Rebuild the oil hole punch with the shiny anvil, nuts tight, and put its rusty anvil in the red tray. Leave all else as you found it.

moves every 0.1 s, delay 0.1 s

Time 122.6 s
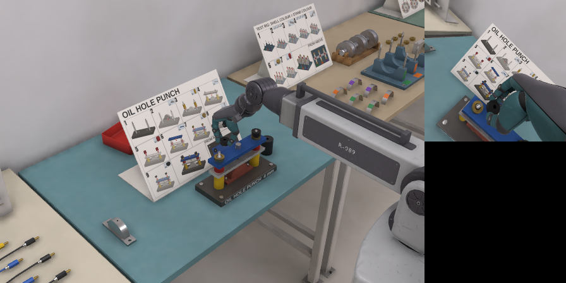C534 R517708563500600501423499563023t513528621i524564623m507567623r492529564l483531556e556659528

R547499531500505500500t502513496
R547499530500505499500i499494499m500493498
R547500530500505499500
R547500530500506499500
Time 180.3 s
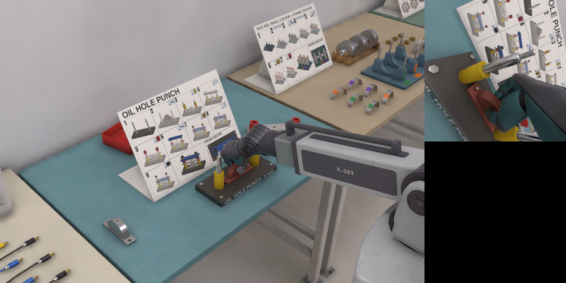C534 R526743574524591533419500559013t516533621i521562622m505560623r488558620l472558608e554689526

R499481501i499468486r501491496
R499473501t508550462i499469486m505483491r501492497
R499462501
R499456500
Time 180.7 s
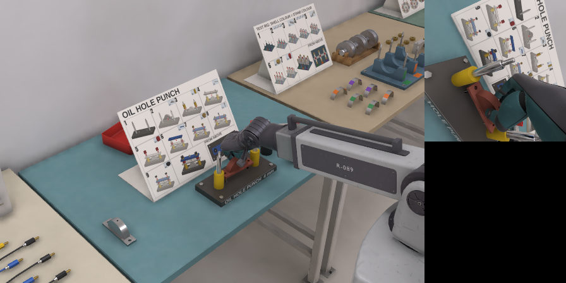C534 R526735574524591533419500559013t519532621i520562623m505558623r488554619l472557608e555684526

R500451500t503549463r501497499
R500448501
R500447501m497482490r500501501
R500449501
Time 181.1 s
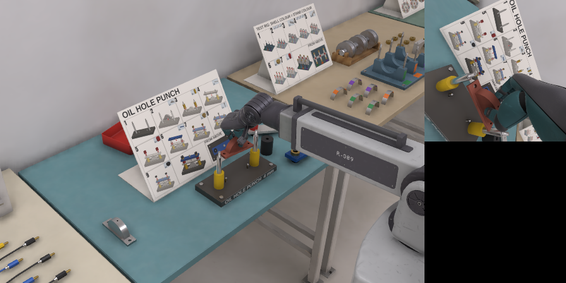C534 R526712574524591533419500559012t521533621i521562623m507559623r488551617l472557608e555664525

R499457500
R499468501t502548464i499467485m499481490r500503501
R500483501r500504502
R500493501
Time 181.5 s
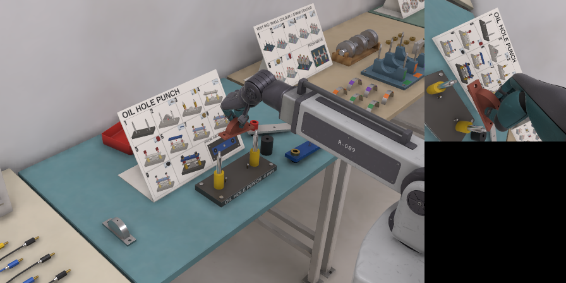C534 R526699574524591533419500559012t520533621i521562623m506559623r488551618l472557608e555654525

Rt502548464r500501501
Rm500480489r500502501
Rr500503501
hold
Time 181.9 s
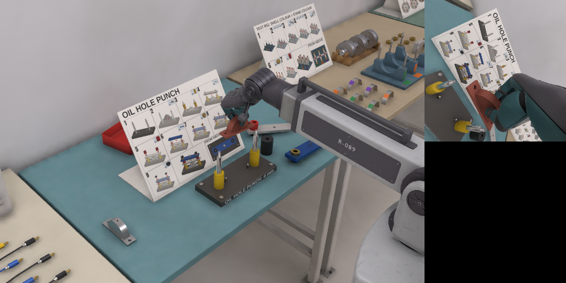C534 R526698574524591533420500559013t519533621i521562623m502560623r488553619l472557608e555653525

R500499500
hold
R500499501t502548465m505480489r500502500
hold
Rm504479488r500499500
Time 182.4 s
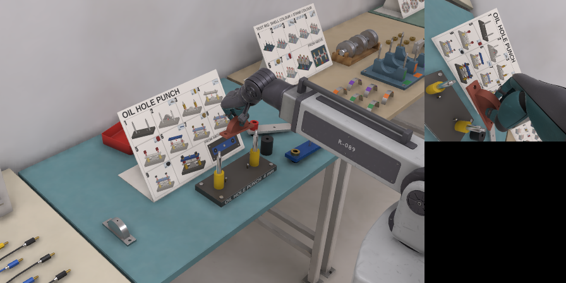C534 R526699574524591533420500559013t518533621i521562623m503560624r488554619l472557608e555653525

R500498500t502548465r500497499
Rr501496498
hold
hold
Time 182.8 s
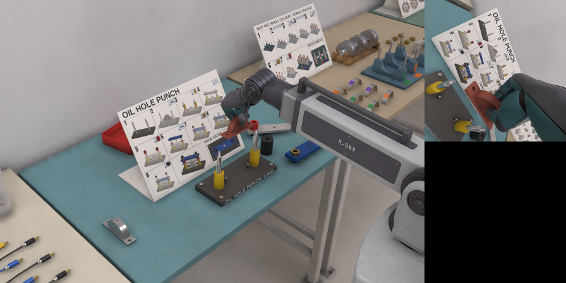C534 R526699574524591533420500559013t517533621i521562623m504561624r488555619l472557608e555653525

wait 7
B501502500
B504506500
B509513500
B513521500
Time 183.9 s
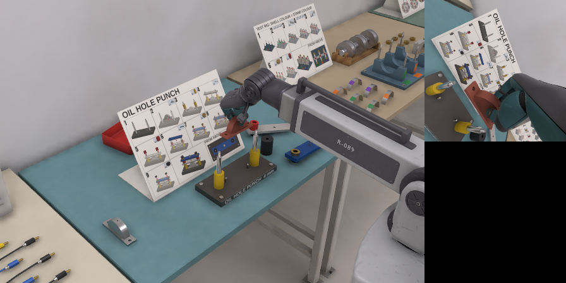C534 R524699573524591533420500559013t517533621i522561623m504561624r488555619l472557608e554653525

B517529500
B521535500
B525541500
B529548501
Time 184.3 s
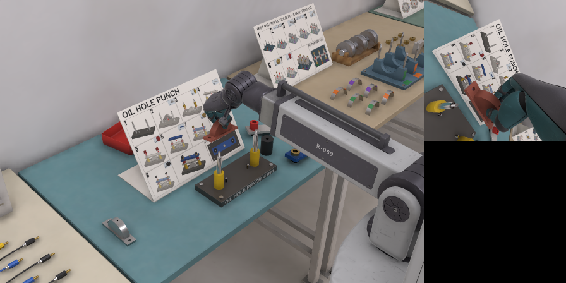C534 R510699568524591533420500559013t517533621i522561623m504561624r488555619l472557608e542653521

B532553501
B534556500
B536559500
B538561500
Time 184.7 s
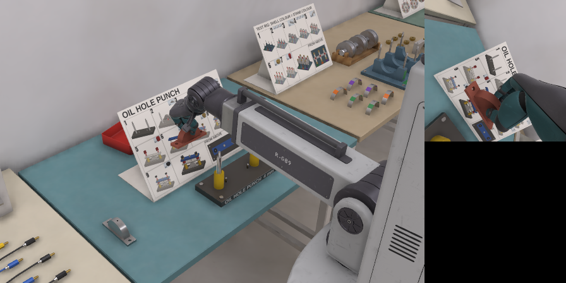C534 R482699558524591533419500559013t517533621i522561623m504561624r488555619l472557608e511653510

B538563500
B538563500
B538563501
B538561501
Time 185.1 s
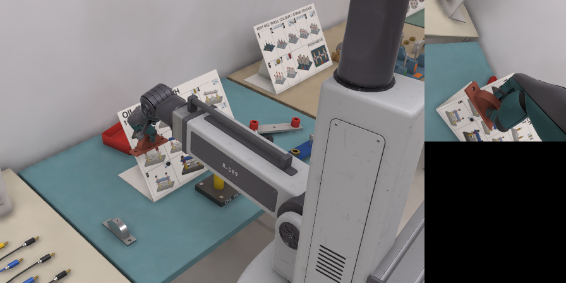C534 R453699548524591533419500559013t517533621i522561623m504561624r488555619l472557608e482653499

B536558500
B534556500
B531551500
B528547500
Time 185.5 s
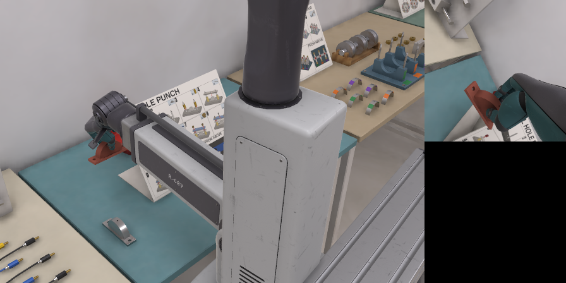C534 R427699538524591533419500559013t517533621i522561623m504561624r488555619l472557608e456653490

B525541500
B521534500
B517527500
R502498501 B512521500
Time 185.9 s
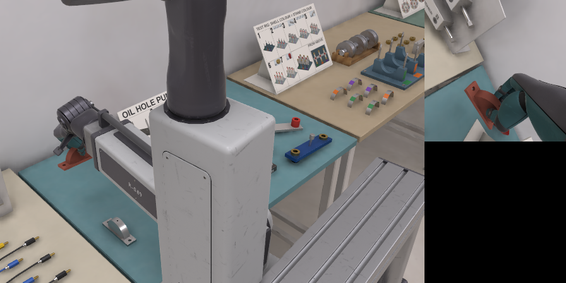C534 R412699533524591533419500559013t517533621i522562623m504561624r488555619l472557608e443653486

B508513500
hold
hold
hold
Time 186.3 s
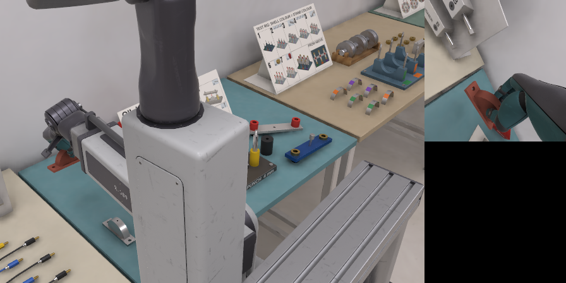C534 R407699531524591533419500559013t517533621i522562623m504561624r488555619l472557608e436653483

hold
hold
hold
hold
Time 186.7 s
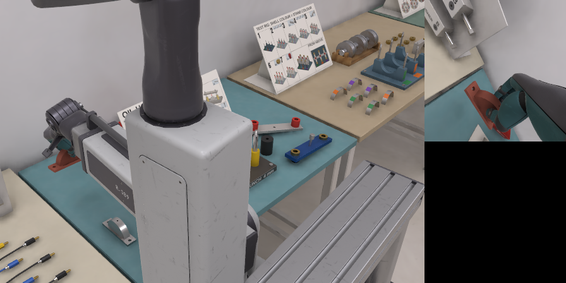C534 R407699531524591533419500559013t517533621i522561623m504561624r488555619l472557608e436653483

R500497510501502500500
R500496522503505500500
R500495535504508500500
R501494544505510501500
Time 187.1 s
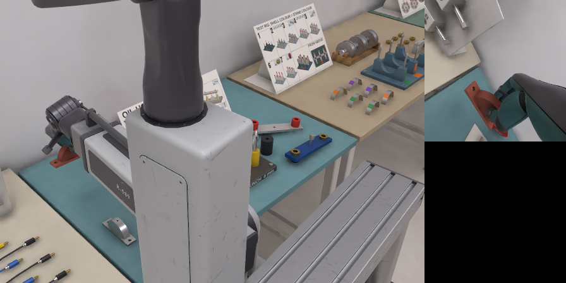C534 R407698539526590534423498564013t517533621i522561623m504561624r488555619l472557608e434653489

R502493550506512500500
R502492551507512500500
R503492552507512500500
R505492552507512499500
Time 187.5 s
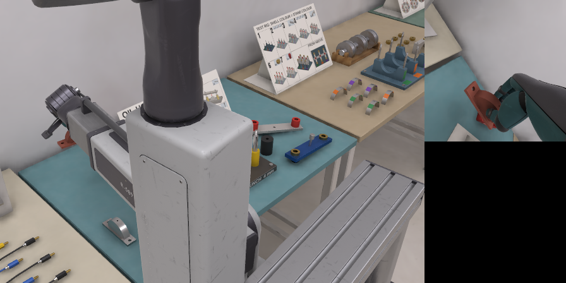C534 R408696561532587537435491576013t517533621i522561623m504561624r488555619l472557608e429654504

R507492552507512498500
R508492552507512498500
R510492552507513498500
R511493551507513498500
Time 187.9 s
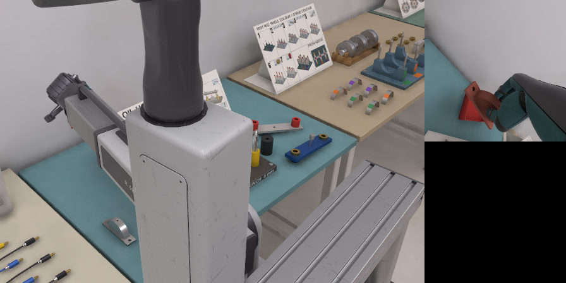C534 R411693580539584538447487584013t517533621i522561623m504561624r488555619l472557608e424654516

R513493551507512498500
R514493550507512497500
R516492550507512497500
R517492549507512497500
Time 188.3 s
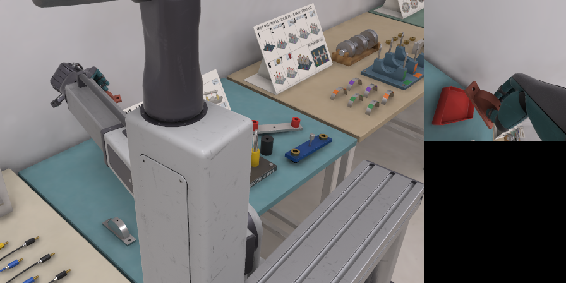C534 R417691601549579537463480591013t517533621i522561623m504561624r488555619l472557608e420655534

R516492547506512496500
R515492545505511496500
R512493537505509497500
R510494527504507497500
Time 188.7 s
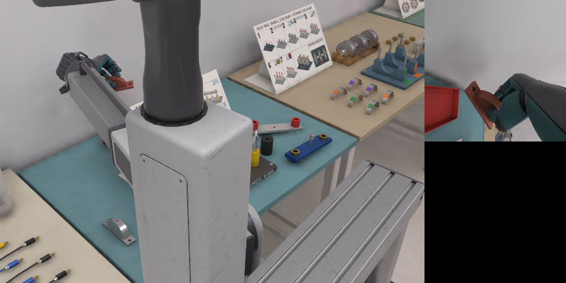C534 R424688620558574534477475594013t517533621i522561623m504561624r488555619l472557608e417657553

R506496514
hold
hold
hold
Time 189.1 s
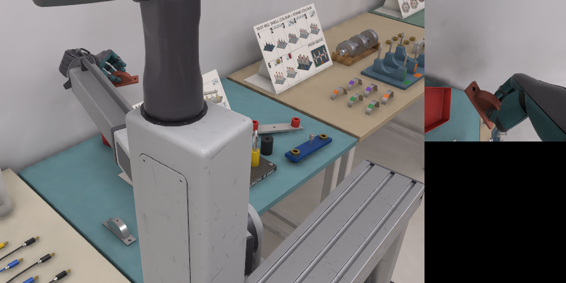C534 R426688626561572533481473594013t517533621i522561623m504561624r488555619l472557608e416658561

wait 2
R499497499
R499497498
R499497498
hold
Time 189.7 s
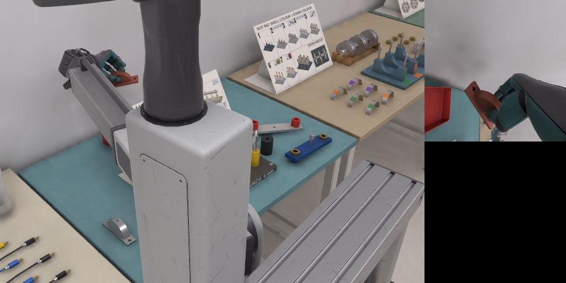C534 R426688625561572533480473594013t517533621i522561623m504561624r488555619l472557608e416657560

hold
R500499499
R500503499e499504500
R500509499e499511500
R499516500e499517500
R499521500e498522500
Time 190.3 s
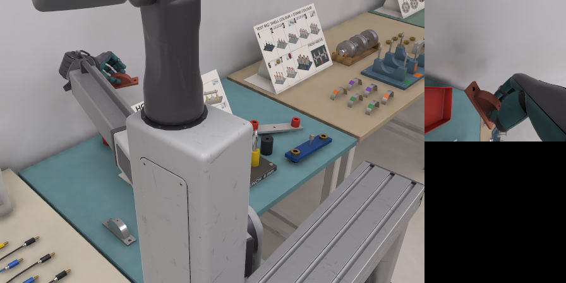C534 R426690625561572533480473594013t517533621i522561623m504561624r488555619l472557608e416660560

R500524499e499525500
R500525499e500526499
R500523499e499524500
R499522500e499523500
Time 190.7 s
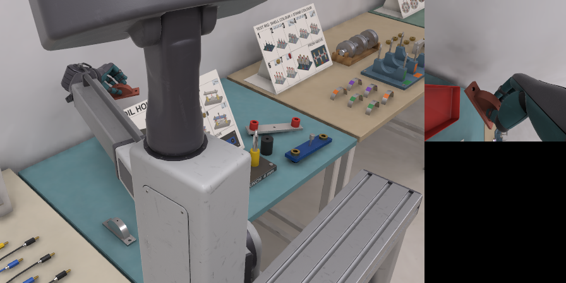C534 R426702625561572533480473594013t517533621i522561623m504561624r488555619l472557608e416673560

R499522499e499523500
R500522499e499523500
R500521499e499522500
R500520500e499521500
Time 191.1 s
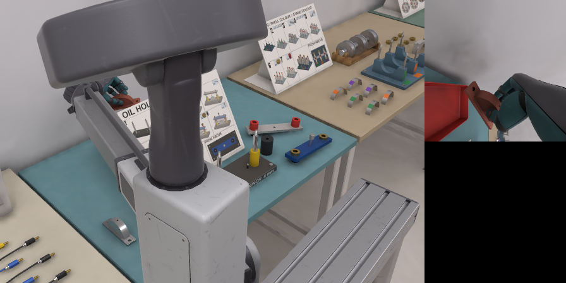C534 R426712625561572533480473594013t517533621i522561623m504561624r488555619l472557608e416683560

R499519500e499520500
R500518499e499519500
R500517499e499518500
R500516499e499518500
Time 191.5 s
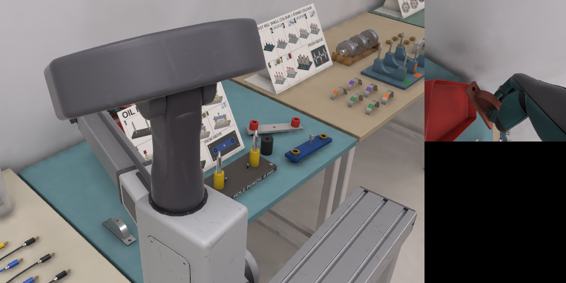C534 R426721625561572533480473594013t517533621i522561623m504561624r488555619l472557608e416691560

R499518500e499519500
R499517499e499519500
R499514499e499516500
R500509499e499511500
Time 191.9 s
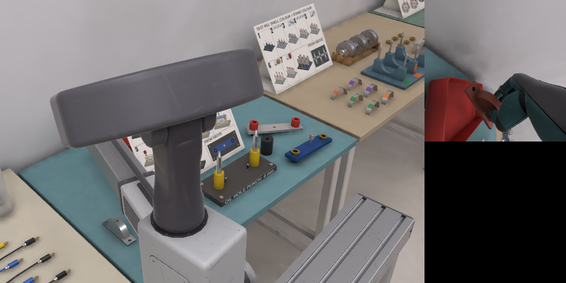C534 R426729625561572533480473594013t517533621i522561623m504561624r488555619l472557608e416699560

R500503500
hold
hold
hold
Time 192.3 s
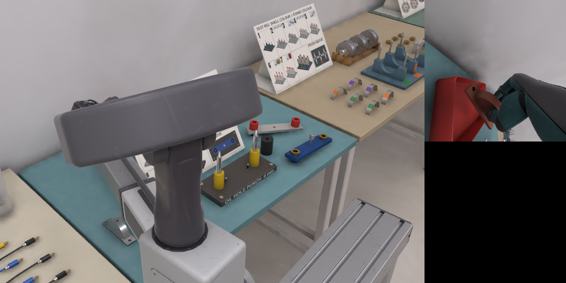C534 R426731625561572533480473594013t517533621i522561623m504561624r488555619l472557608e416701560

hold
R501507500500502500500
R503516502
R503523502500502499500
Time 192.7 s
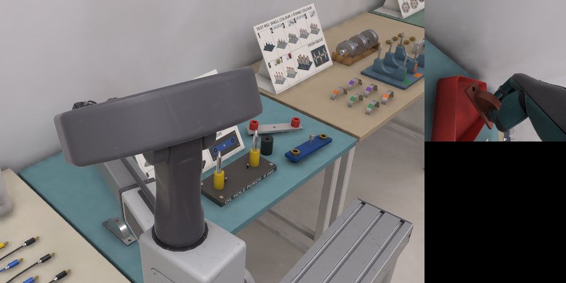C534 R426734626562572532482473595013t517533621i522561623m504561624r488555619l472557608e416704561

R501523500
R499519499
R499514499
R500509499
